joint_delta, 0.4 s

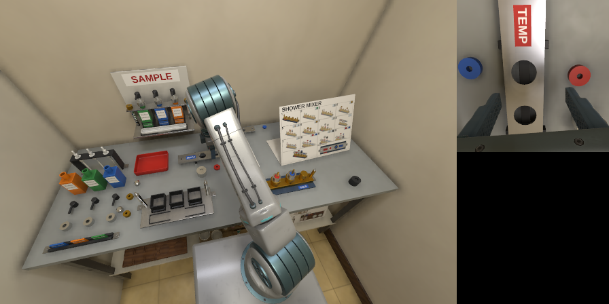R joints -22 46 -17 93 17 44 82, 608 98 61, -1 -1 -100, -100 -9 1, 80. Torso joints 547. Base. Head -12 49. Camera 0 135 735, 65 -13 -75, -20 -98 0

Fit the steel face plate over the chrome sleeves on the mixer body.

R492533498469521495543500 B500500500
